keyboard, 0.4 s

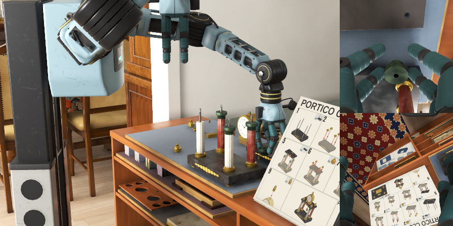R 8 180 1231, 0 100 0, 1 0 100, 112, tips 19 -66 131, 19 66 131, -19 66 131, -19 -66 131. L 281 512 1581, 0 100 0, 45 0 -89, 26, tips 18 21 131, 19 -21 131, -19 -23 132, -19 23 132. Base. Camera 603, -1 25 97, 100 2 0

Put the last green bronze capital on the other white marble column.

L> a36 r78 w19 q1 middle 0 1 -1 ring 0 -1 -1
